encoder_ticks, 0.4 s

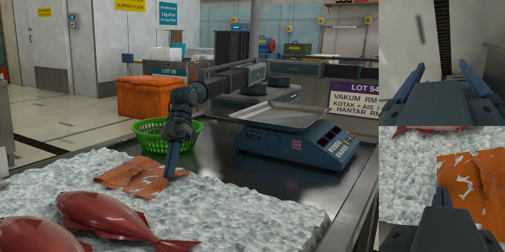R joints 80 198 194 11 -49 8, 251 -1098 810, 25 -62 -74, -96 -6 -27, 2. L joints 0 154 189 0 -90 0, 793 170 750, 0 0 -100, 0 -100 0, 80. Torso joints 499. Camera 777 -1746 1168, -56 79 -26, 81 58 1
2956,198,194,2168,1488,2140,2,2048,154,189,2048,1023,2048,80,499

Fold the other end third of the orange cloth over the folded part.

3054,213,210,2553,1344,2021,0,2048,154,189,2048,1023,2048,80,499
